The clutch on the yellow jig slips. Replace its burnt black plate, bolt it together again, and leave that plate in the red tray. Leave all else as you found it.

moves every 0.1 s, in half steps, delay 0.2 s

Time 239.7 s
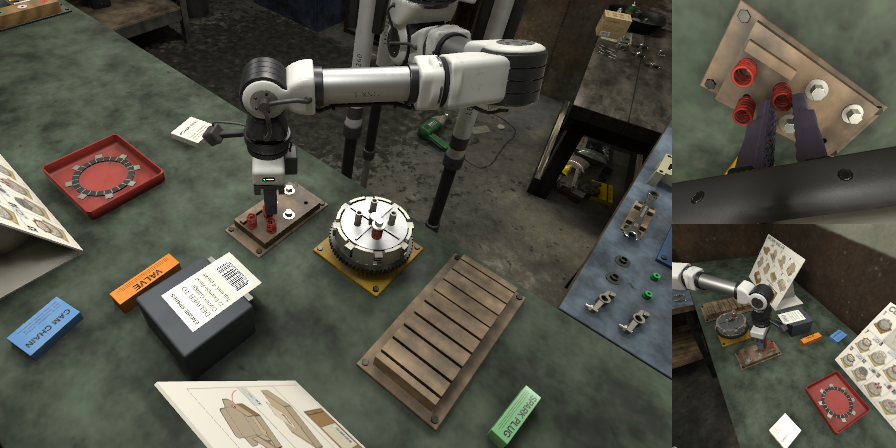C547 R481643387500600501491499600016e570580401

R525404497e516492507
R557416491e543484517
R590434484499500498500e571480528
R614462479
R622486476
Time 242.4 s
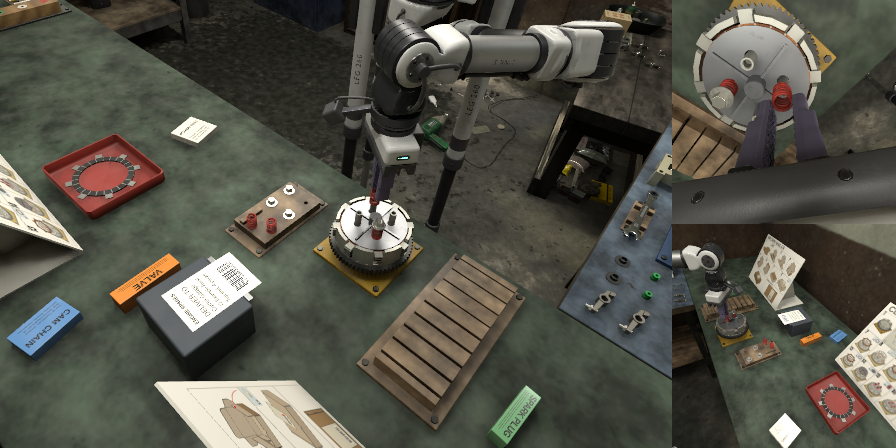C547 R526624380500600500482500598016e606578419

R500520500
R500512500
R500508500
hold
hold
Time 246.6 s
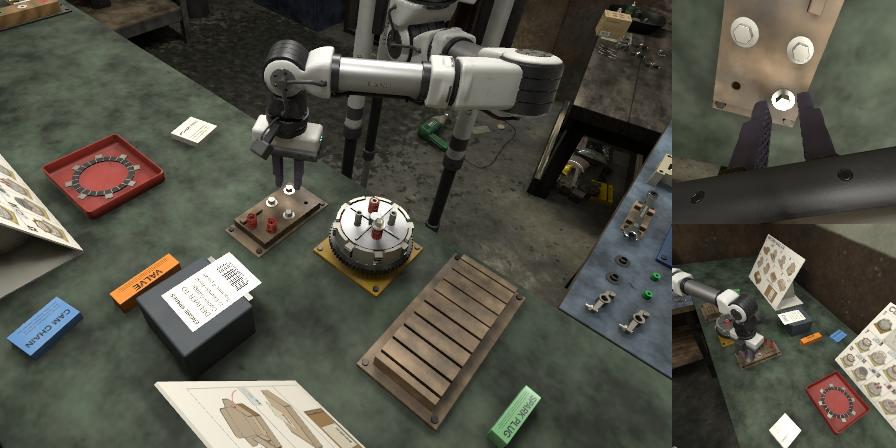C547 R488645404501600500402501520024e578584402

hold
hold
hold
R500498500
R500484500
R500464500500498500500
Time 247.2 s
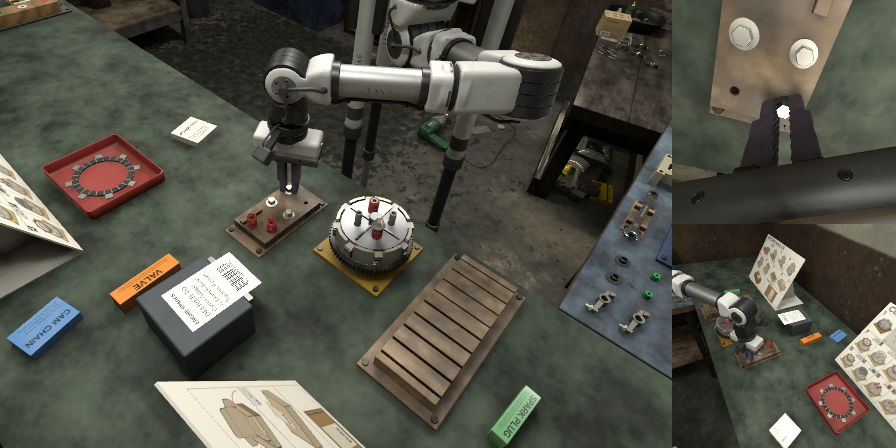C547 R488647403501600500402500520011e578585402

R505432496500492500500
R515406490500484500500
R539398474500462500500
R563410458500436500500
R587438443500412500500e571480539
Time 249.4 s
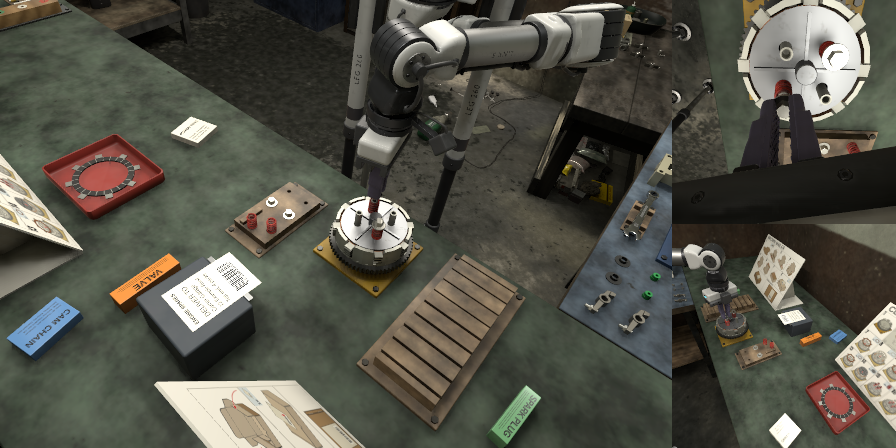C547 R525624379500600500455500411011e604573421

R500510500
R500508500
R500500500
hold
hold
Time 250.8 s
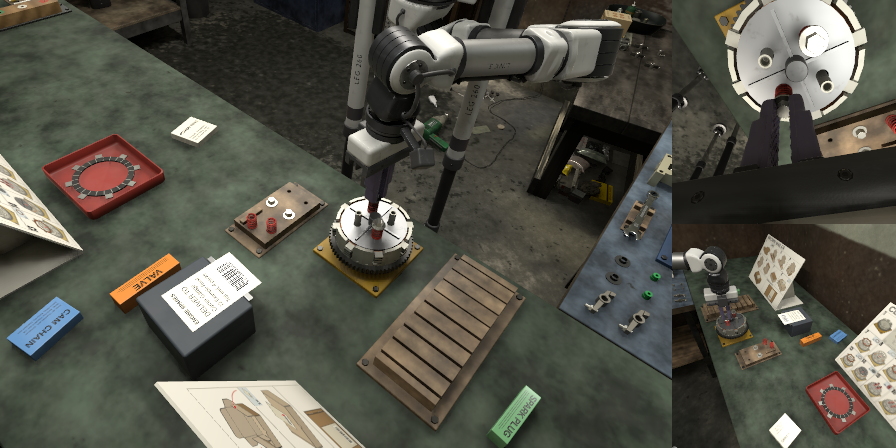C547 R524626379500600500415501447011e605579418

R500500500500620500500e501510497
R500500500500620500500
R500500500500620500500e500500500
R500500500500620500500
R500500500500620500500e501492504
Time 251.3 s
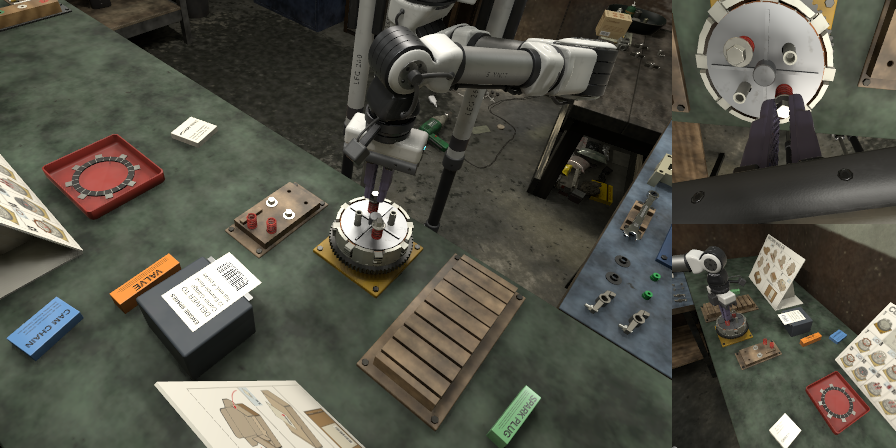C547 R524626379500600500413500549011e605585415

R500500500500622500500e501496502
R500500500500620500500e503496503
R500500500500620500500e503500501
R500500500500620500500e499504498
R500500500500622500500e501496502
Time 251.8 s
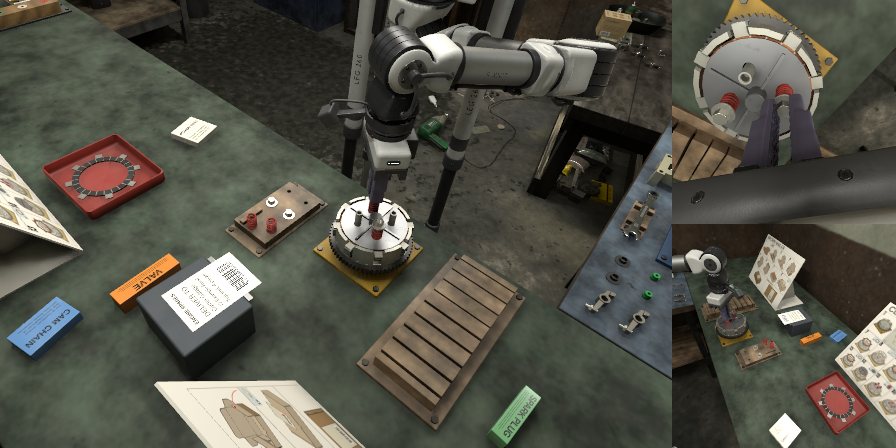C547 R524626379500600500502500600011e605584416

R501500497500622500500e500500500
R501500497500620500500e501496502
R499500498498620501500e500502500
R499502498498620501500e499504498
R499502498498620501500e500500500
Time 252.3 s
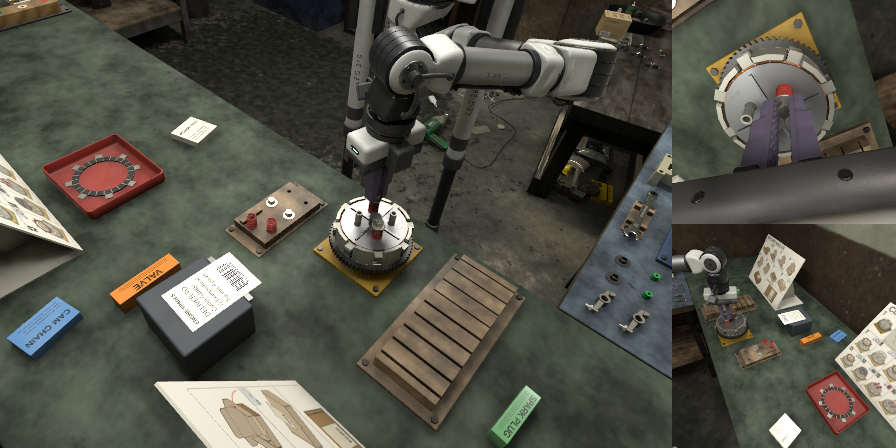C547 R524626380500600501589499546011e605584416

R499500498500620500500
R499500498500620500500e499522492
R499500498498614501510
R500502500498576501500
R500502500500534500500
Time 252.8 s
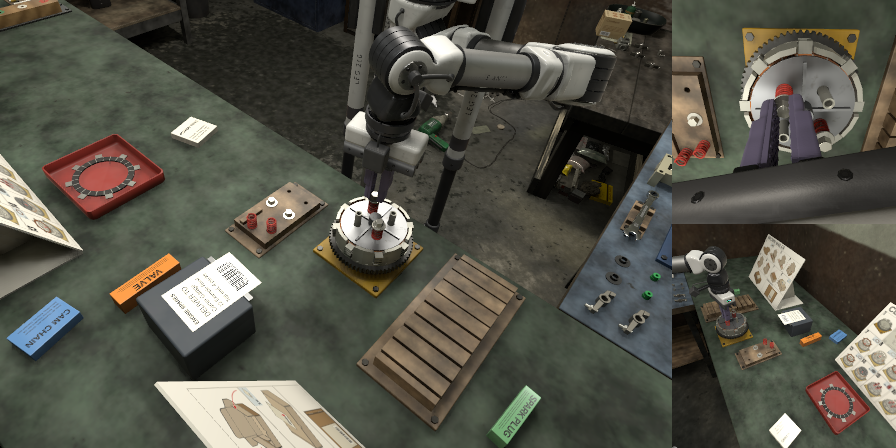C547 R524626379500600501583500444011e604587415

R500500500500508500500
hold
R500500500
hold
hold
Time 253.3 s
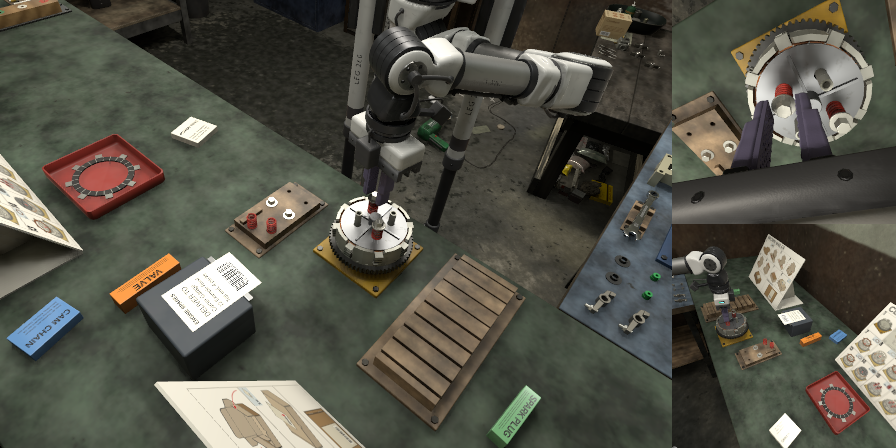C547 R524626379500600500558500419021e604589414

hold
R500498500500452500500
R500498500500404500500
R500498500500380500500
R500500500500378500500
R500500500500378500500
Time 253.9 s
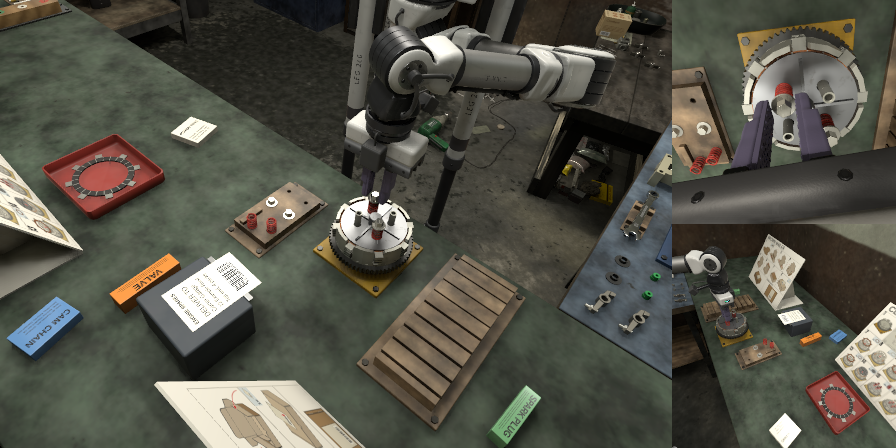C547 R524626379500600500587500451021e605587415

R500500500500378500500e499452520
R498500501500378500500
R500500500500378500500e498482507
R500500500501378502500
R502500499501380502500e502506499
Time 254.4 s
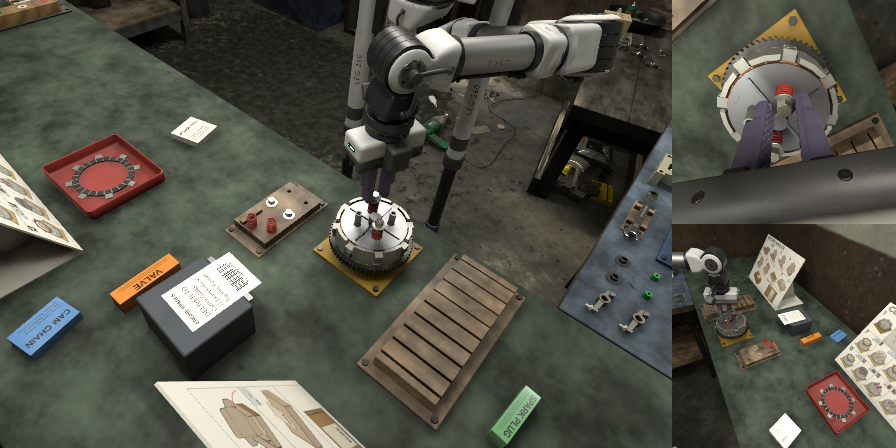C547 R524626379501600500584499555021e604576419

R500500500500380500500e501498502
R498500501500378500500e500510496
R500500500500378500500e501496502
R500500500500378500500e501506497
R502500499500378500500e501496502
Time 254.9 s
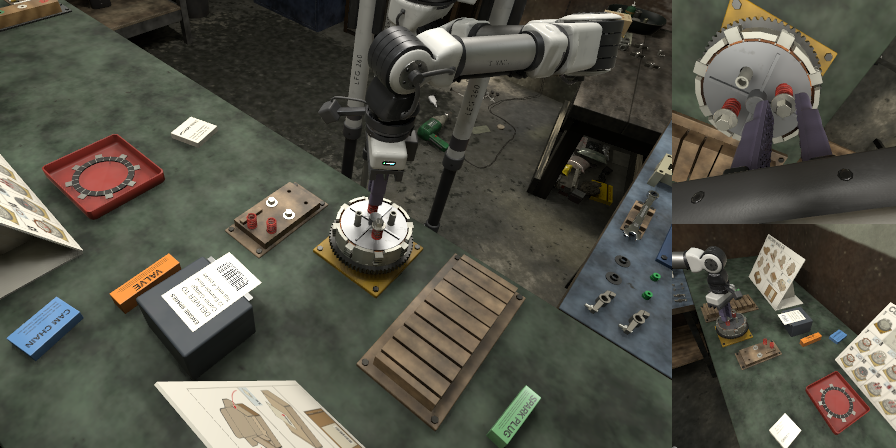C547 R524626379500600501491499600021e604575419

R500500500500378500500e501506497
R500500500500378500500e499496503
R500500500500378500500e499504498
R500500500500378500500e499494503
R500500500500380500500e501504497
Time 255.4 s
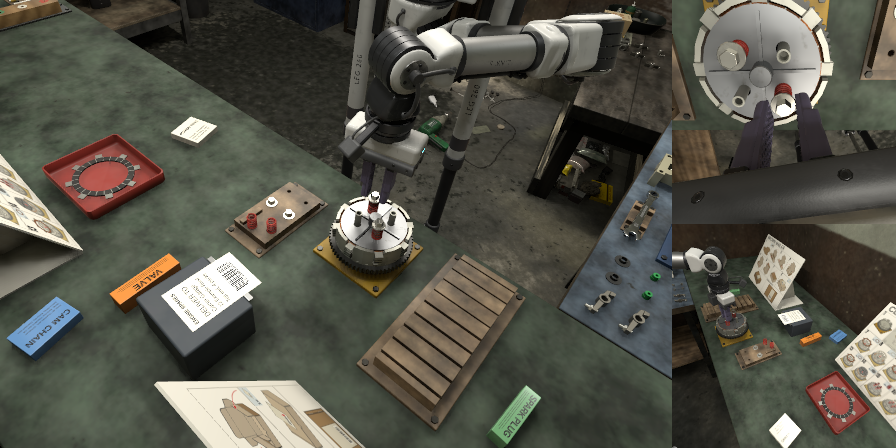C547 R524626379500600500407500538021e604576419

R500500500500380500500e498496501
R500500500500378500500e499506496
R500500500500378500500e499496503
R500500500500386500479e500510496
R500500500500424500500
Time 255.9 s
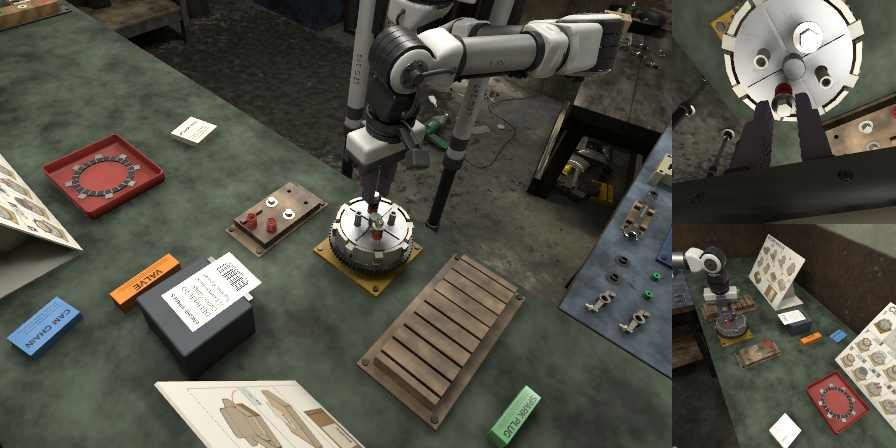C547 R524626379500600500423500436021e605576419

R500500500500468500500e500510496
R500500500500492500500
hold
hold
hold
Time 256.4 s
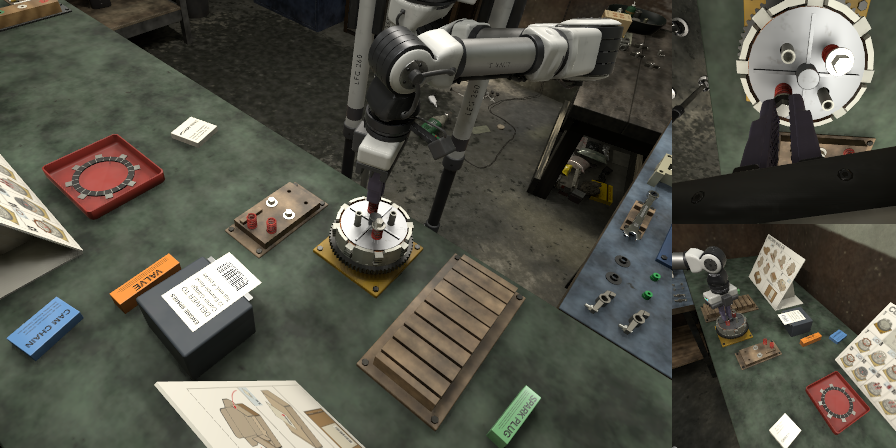C547 R524626379500600500460500409011e605577419

hold
R500500500500550500500
R500500500500598500500
R500500500500620500500
R500500500500620500500
R500500500500622500500e500512496
R500500500500622500500
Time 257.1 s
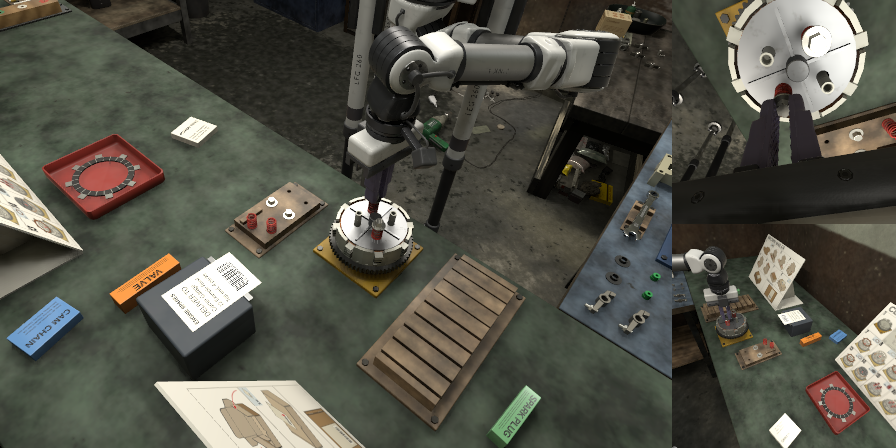C547 R524626379500600500418500443011e605582417

R500500500500622500500e501496502
R500500500500622500500e500498500
R500500500500622500500e501496502
R500500500500622500500e500498500
R500500500500622500500e499504498
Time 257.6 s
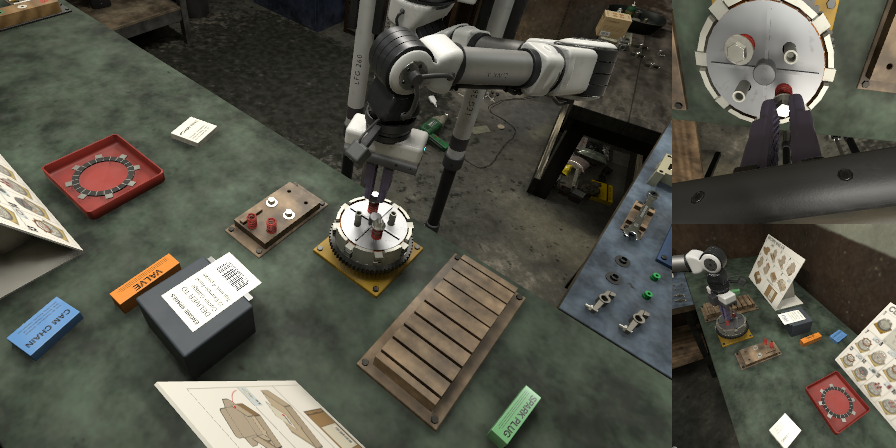C547 R524626379500600500411500546011e605584416

R500500500500622500500e501496502
R500500500500624500500
R500500500500624500500e501492504
R500500500500622500500
R500500500498622501500e501494504
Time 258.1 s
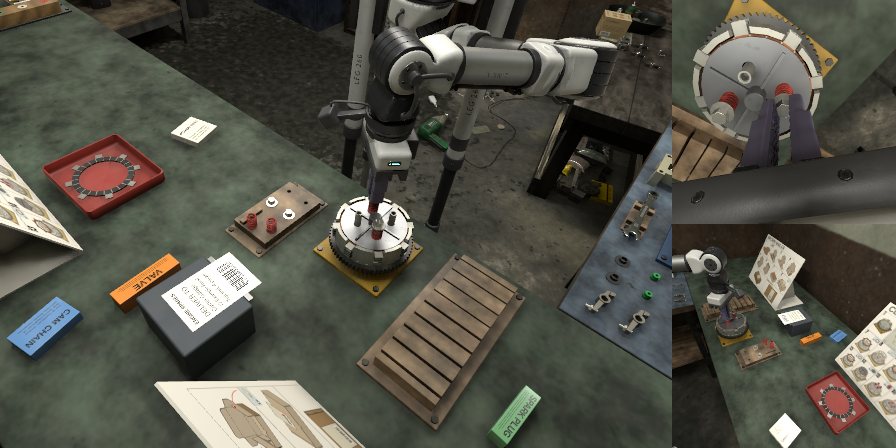C547 R524626379500600501501499600011e605585415

R500500500500622500500e501496502
R500500500500622500500
R500500500500622500500e500500500
R500500500500622500500
R500500500500622500500e501492504
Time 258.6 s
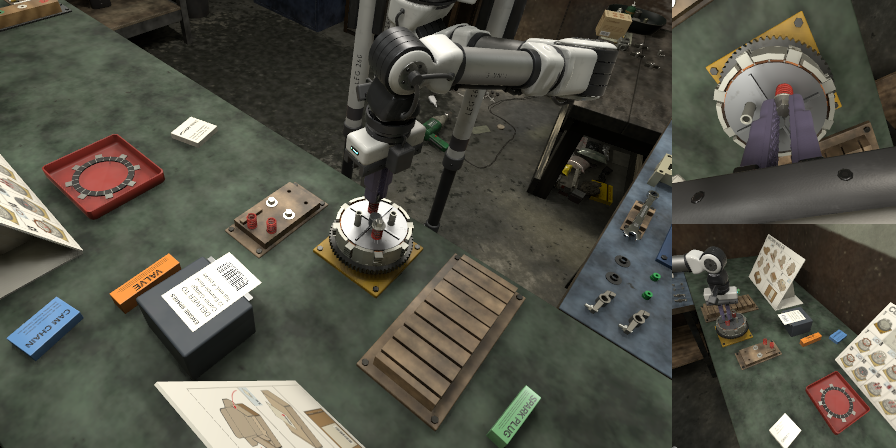C547 R524626379500600500589500546011e605585415

R500500500500622500500e501496502
R500500500500622500500
R500500500500616500510
R500500500500576500500
R500500500498532501500
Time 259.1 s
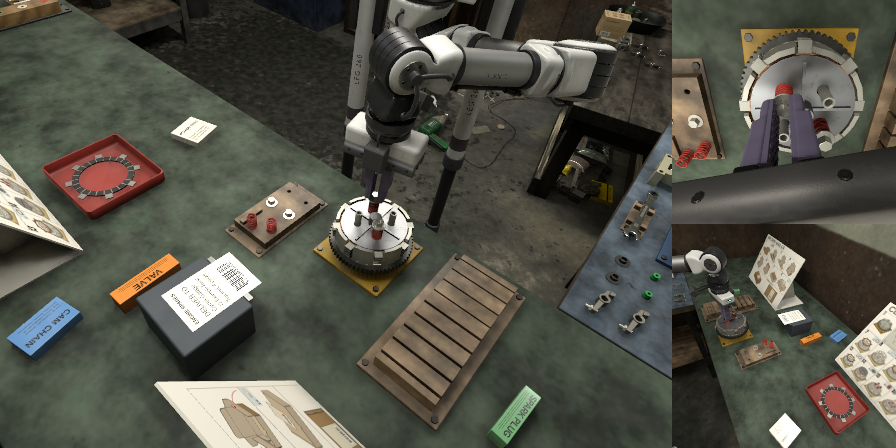C547 R524626379500600500582500442011e605586415

hold
R500500500500502500500
hold
hold
hold
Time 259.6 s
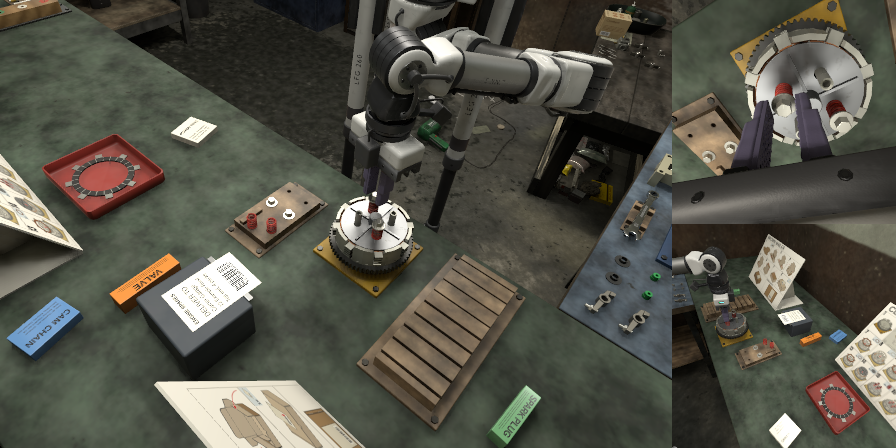C547 R524626379500600500557500418021e604589414

hold
R500500500500450500500
R500500500500402500500
R500500500500380500500e502456516
R500500500500380500500
R500500500500378500500
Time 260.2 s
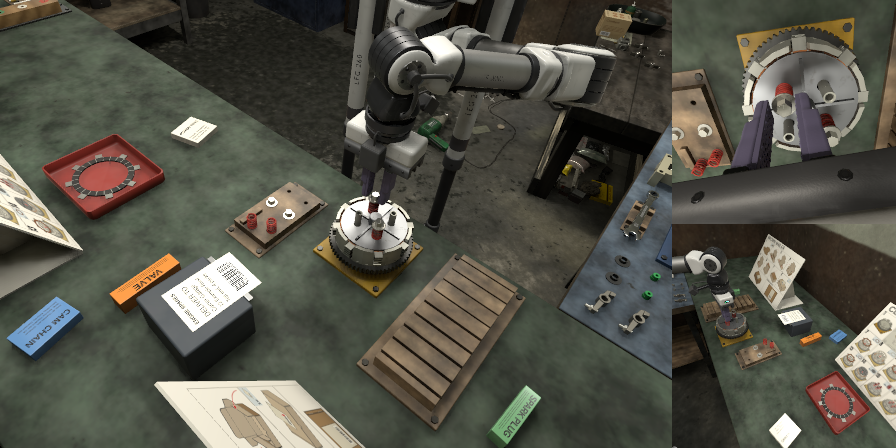C547 R524626379500600500586500449021e605586415

R500500500501378502500
R500500500500378500500e501472513
R500498500500378500500e500488504
R497500499500378500500e500498500
R500500500500380500500e502504499
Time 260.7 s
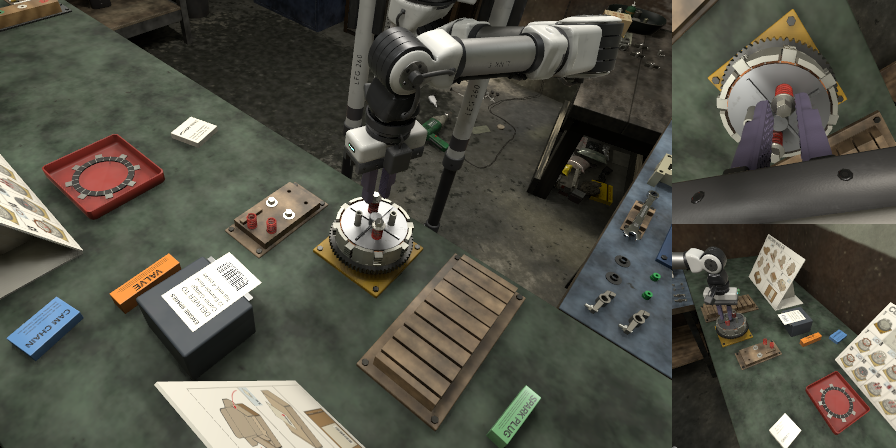C547 R524626379501600500585499553021e605576419

R500500500500380500500
R500500500498378501500e501498502
R500500500498378501500e501498502
R500500500500378500500e501508497
R502500499500378500500e498496501
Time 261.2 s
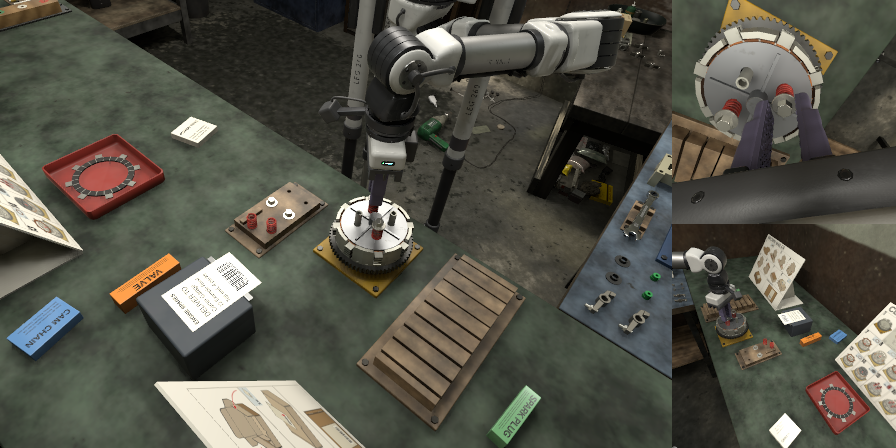C547 R524626379500600500493500600021e604575419

R500500500500378500500e501506497
R500500500500378500500e501496502
R500500500500378500500e502504499
R500500500500378500500e501494504
R500500500500380500500e502504499
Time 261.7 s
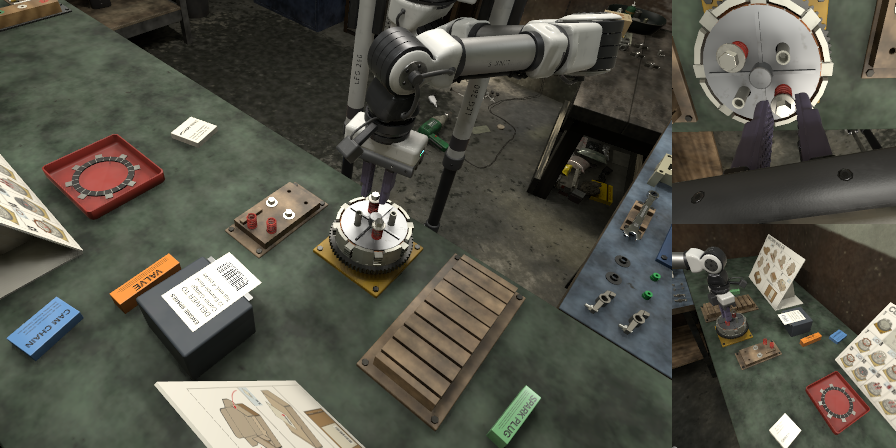C547 R524626379500600500408500540021e604575419

R500500500500380500500e501496502
R500500500500378500500e502504499
R500500500500378500500e499494503
R500500500500386500479e501508497
R500500500500424500500
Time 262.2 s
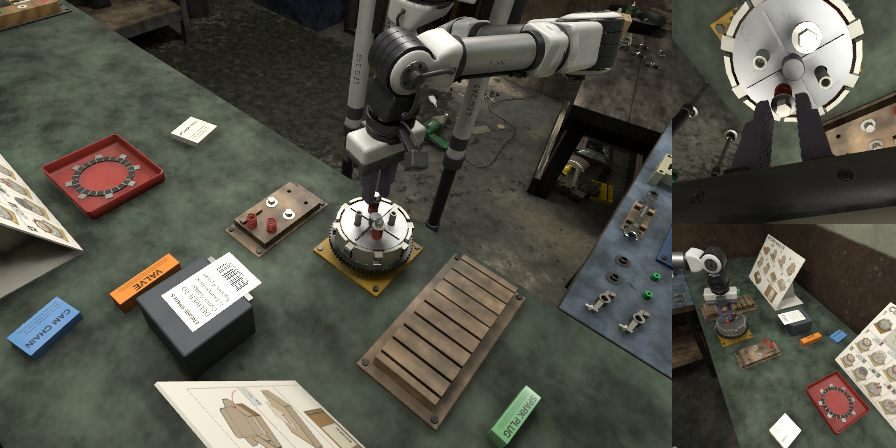C547 R524626379500600500422500438021e604575419

R500500500500468500500
R500500500
hold
R500500500500500500500
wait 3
R500500500500548500500e500522489
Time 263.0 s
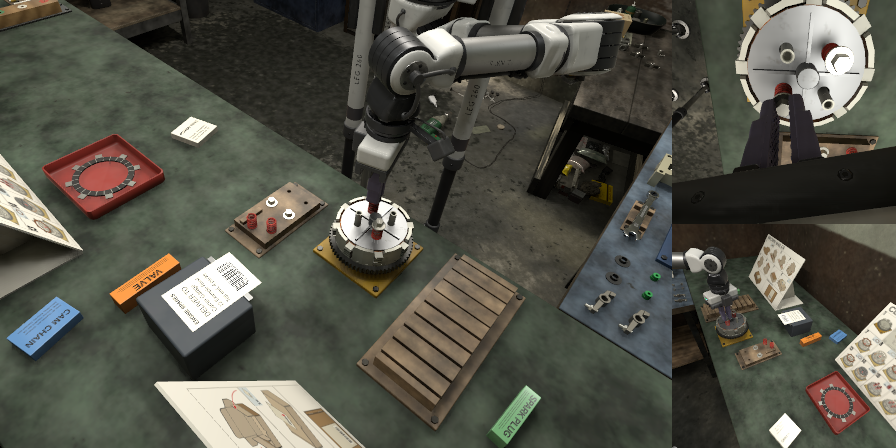C547 R524626379500600500457500410011e605575419

R500500500500596500500
R500500500500620500500
R500500500500620500500
R500500500500620500500e498526490
R500500500500622500500e499508496
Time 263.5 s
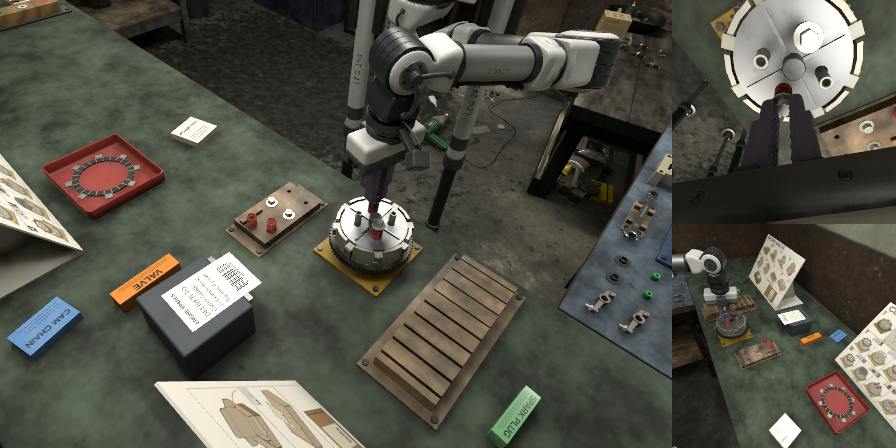C547 R524626379500600500411500454011e605581417

R500500500500622500500
R499500498498622501500e501494502
R499500498498622501500
R500500500500620500500e500488504
R500500500500620500500
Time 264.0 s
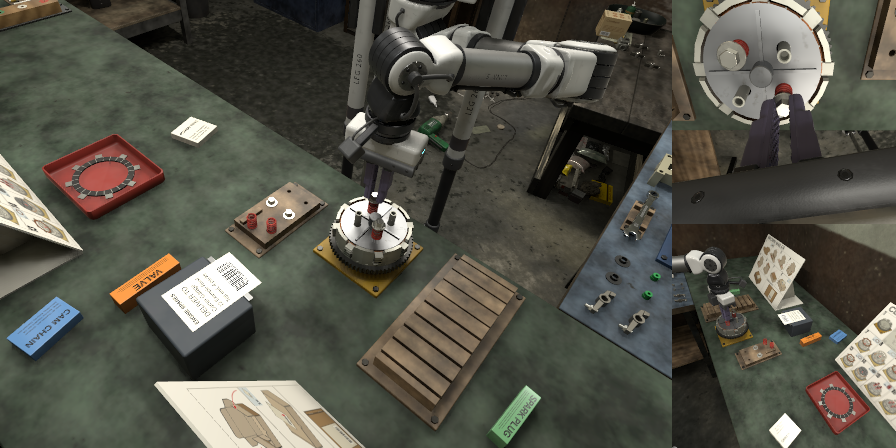C547 R524626379500600500418500557011e605585415

R500500500500622500500e499492503
R500500500500622500500e501496502
R500500500500622500500
R500500500500622500500e500500500
R500500500500622500500
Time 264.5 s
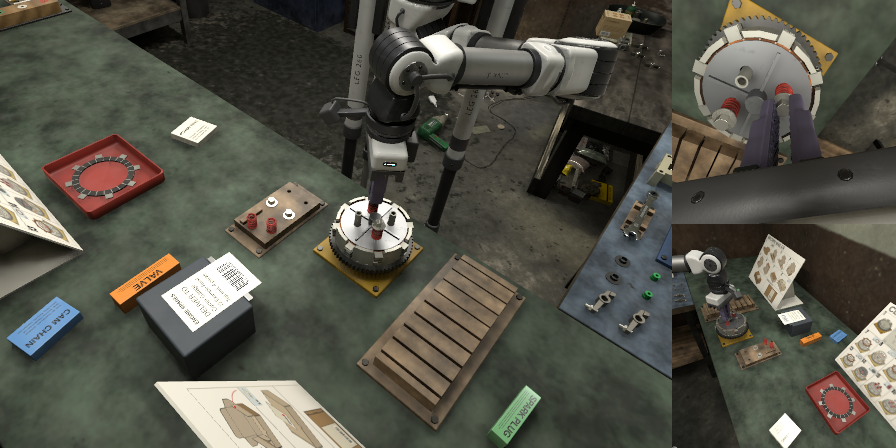C547 R524626379500600500512500599011e605584416

R500500500500620500500e499492503
R500500500500622500500e498496501
R500500500500622500500e501494502
R500500500499622498500e500498500
R500500500499620498500e499504498
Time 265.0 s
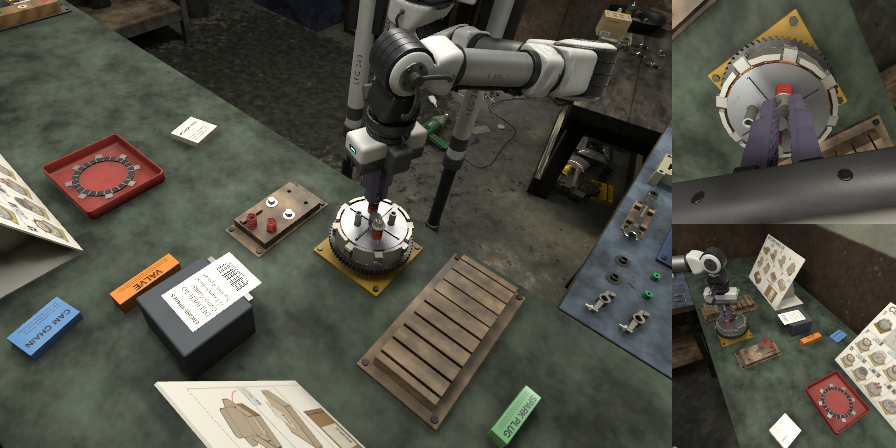C547 R524626379500600501593500536011e605584416

R500500500500620500500e501496502
R500500500500622500500
R500500500500614500510e500516494
R500500500500576500500
R500500500500532500500
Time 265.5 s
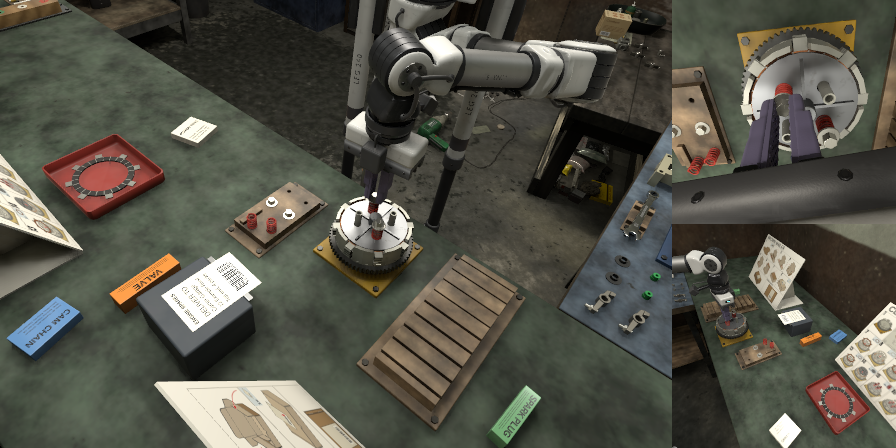C547 R524627379500600501576500434011e605585415

R500500500498508501500
hold
hold
hold
hold
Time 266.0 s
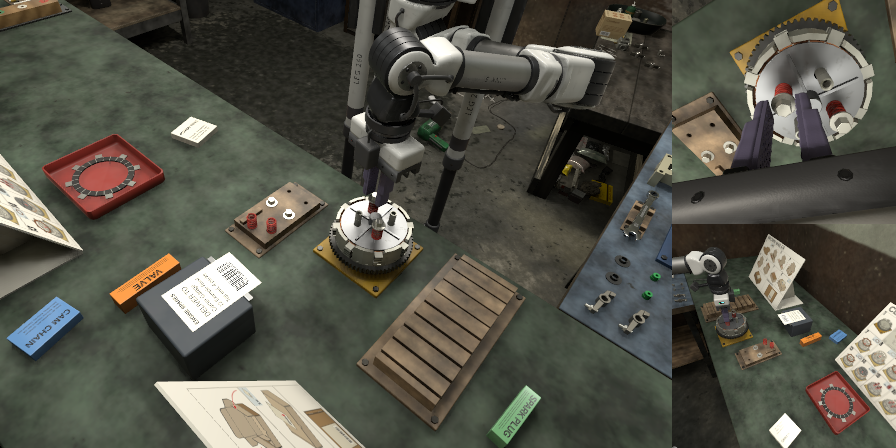C547 R524627379500600500558500418021e605587415

R500500500500452500500
R500500500500402500500
R500498500500380500500
R500498500500380500500
R500500500500378500500e498456518
R500500500501378502500
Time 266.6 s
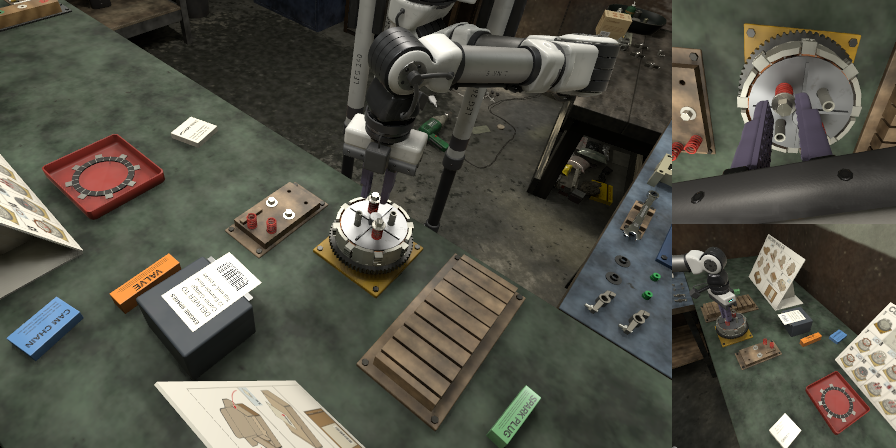C547 R524626379501600500595499470021e605583416

R500500500501378502500e501484508
R500500500501378502500e500492504
R500500500500378500500e501506497
R500500500500378500500
R500500500500380500500e501506497
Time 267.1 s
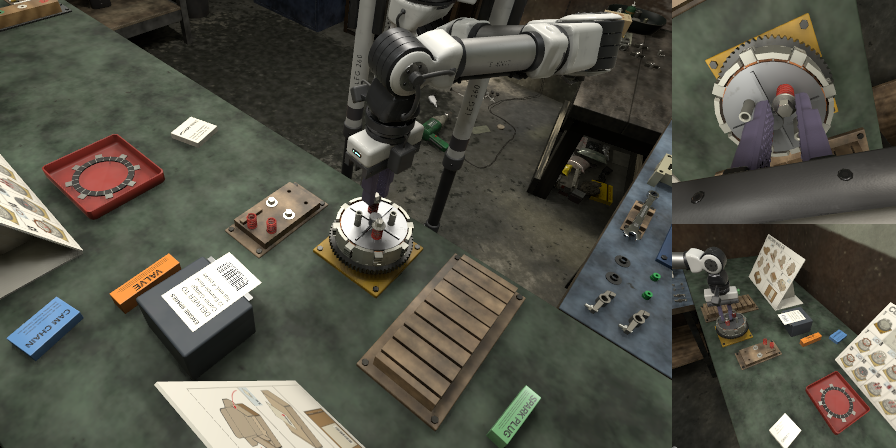C547 R524627379500600500571500571021e604575419

R500500500500378500500e501498502
R500500500500378500500e500510496
R500500500500378500500
R500500500500380500500e501506497
R500500500500378500500e501498502
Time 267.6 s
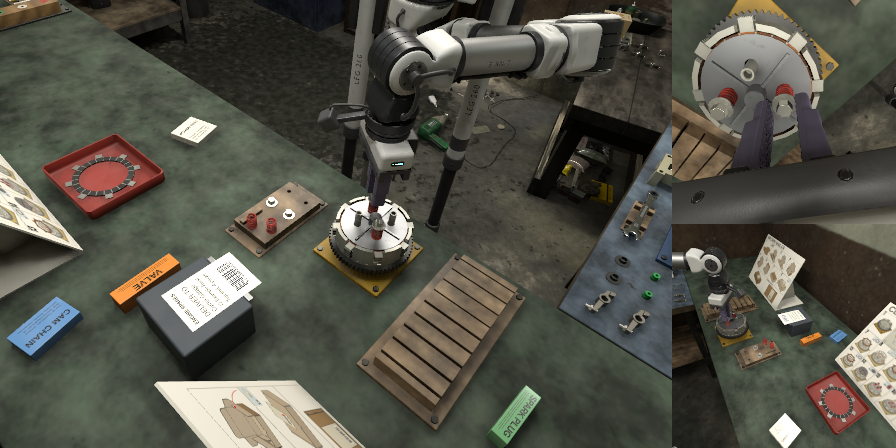C547 R524626379500600500470500595021e604575419

R500500500500378500500e500510496
R500500500500378500500e501496502
R500500500500378500500e501506497
R500500500500378500500e501496502
R500500500500380500500e502506499
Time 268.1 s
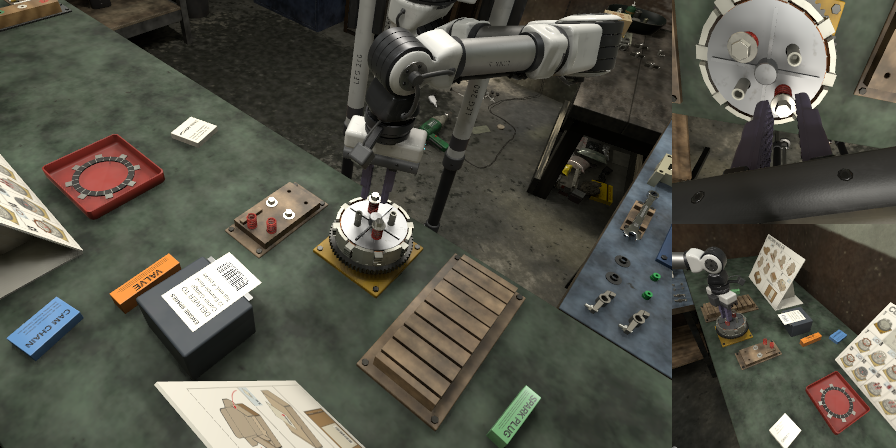C547 R524626379500600500402500518021e604576419

R500500500500378500500e499494503
R500500500500378500500e501506497
R500500500500386500479
R500502500500426500500e499494503
R500500500500468500500
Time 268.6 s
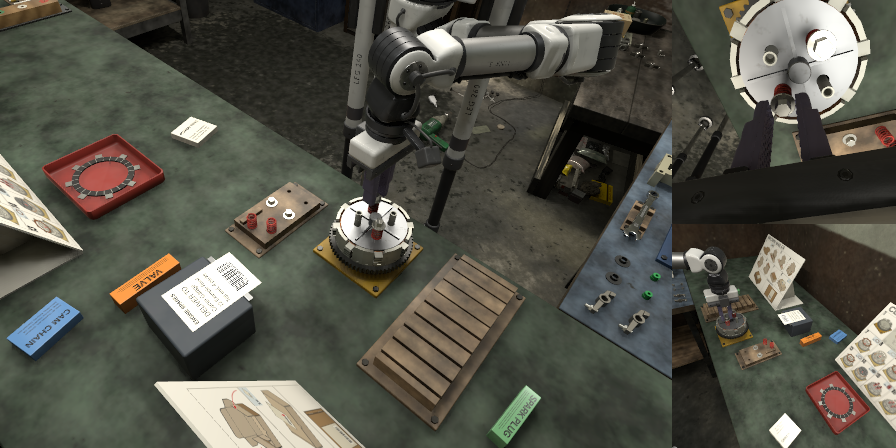C547 R524626379500600500438500422021e605576419

R500500500500492500500
R500500500
hold
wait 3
R500500500500548500500
R500500500500596500500
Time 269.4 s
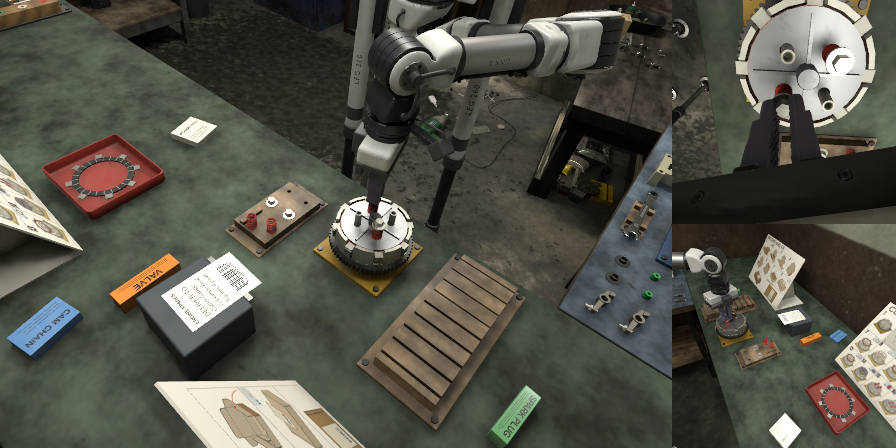C547 R524627379500600500458500409011e604575420

R500500500500620500500
R500500500500622500500
R500500500500622500500
R500500500500622500500e500516494
R500500500500622500500
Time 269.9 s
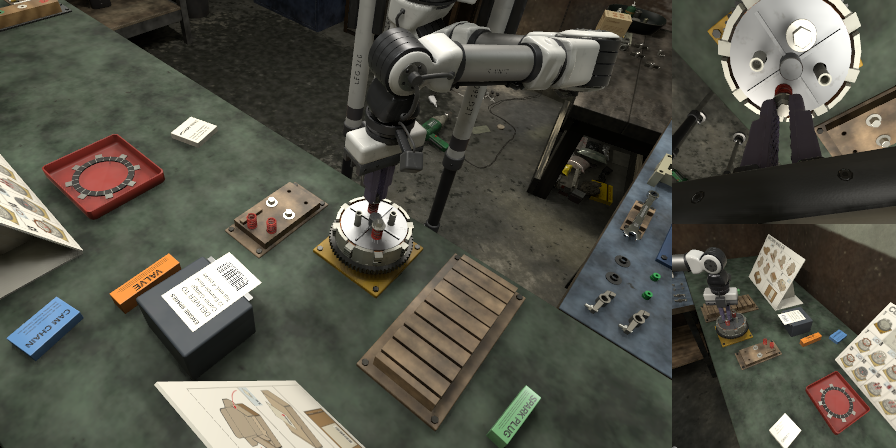C547 R524627379500600500407500463011e605582417

R500500500500622500500e501496502
R500500500500622500500e501496502
R500500500500620500500e500500500
R500500500500622500500e501496502
R500500500500622500500
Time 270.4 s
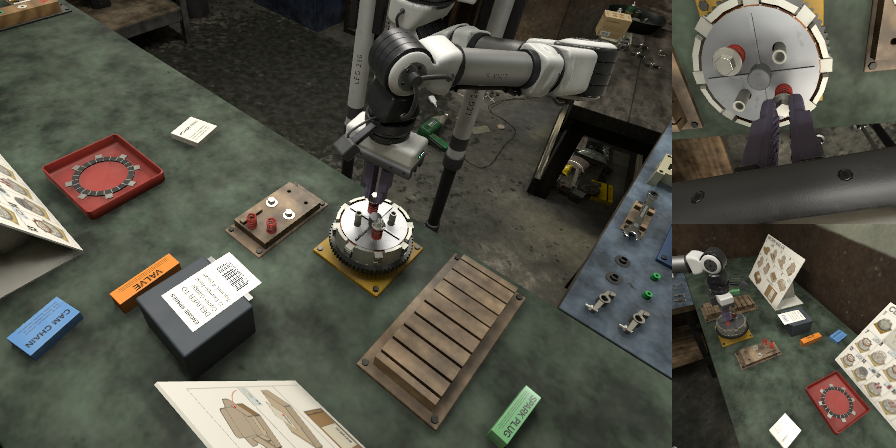C547 R524627379500600500424500565011e605584416

R500500500500622500500e500500500
R500500500500622500500e500500500
R500500500500622500500e501496502
R500500500500622500500e500500500
R500500500500622500500e499504498
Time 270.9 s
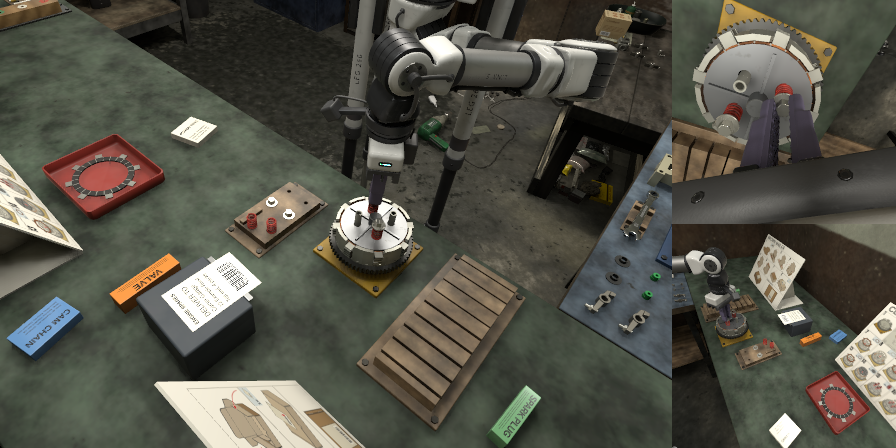C547 R524627379500600500522500597011e605585416

R500500500500622500500e499492503
R500500500500622500500
R500500500500620500500e501496502
R500500500500620500500e500498500
R500500500500622500500
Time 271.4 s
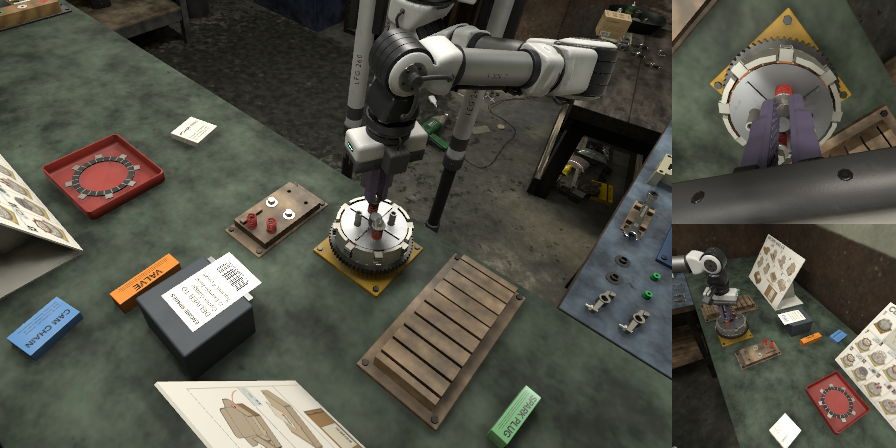C547 R524627379500600500597500525011e605585416

R500500500500622500500e500518494
R500500500500614500510e498496501
R500500500498576501500
R500500500498534501500
R500500500500508500500
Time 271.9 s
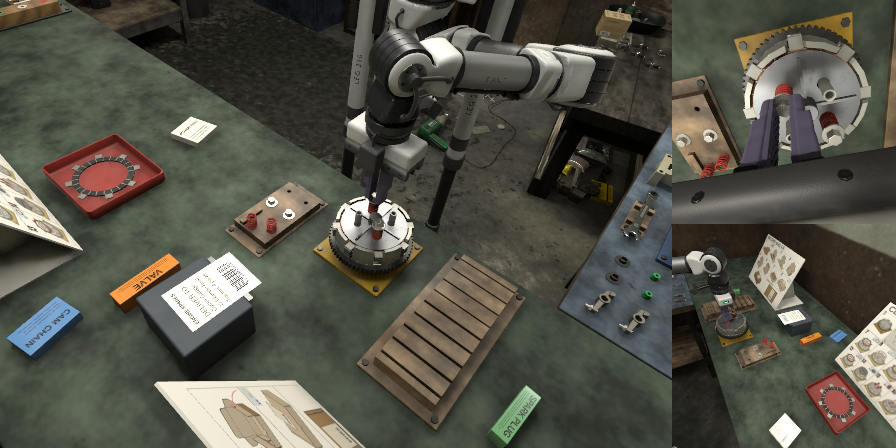C547 R524627379500600501569500428011e605586415

hold
hold
hold
hold
R500500500500452500500
R500500500500402500500
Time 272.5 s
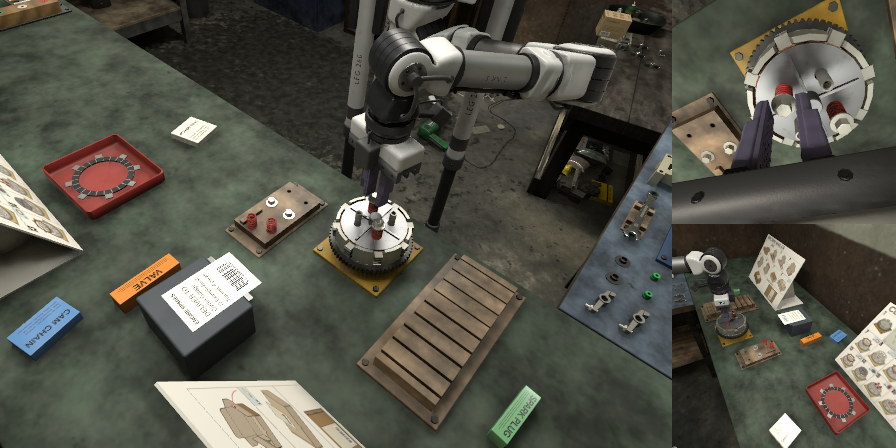C547 R524627379500600500558500418021e605586415

R500498500500380500500
R500500500500380500500
R498500501500378500500e496454519
R500500500500378500500e499478509
R500498500500378500500
